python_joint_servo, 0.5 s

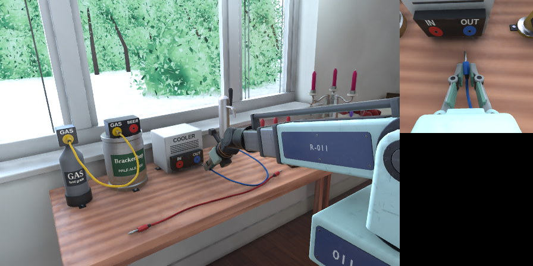R joints 100 76 61 73 18 -31 -24, -37 -733 827, 4 -73 -69, -100 -5 -1, 14. Torso joints 639. Base. Camera 502 115 1269, -49 -82 -29, -85 52 -5
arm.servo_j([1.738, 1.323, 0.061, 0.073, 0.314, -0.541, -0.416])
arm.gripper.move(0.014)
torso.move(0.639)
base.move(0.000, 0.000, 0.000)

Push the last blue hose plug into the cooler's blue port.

arm.servo_j([1.735, 1.323, 0.071, 0.082, 0.265, -0.531, -0.348])
arm.gripper.move(0.000)
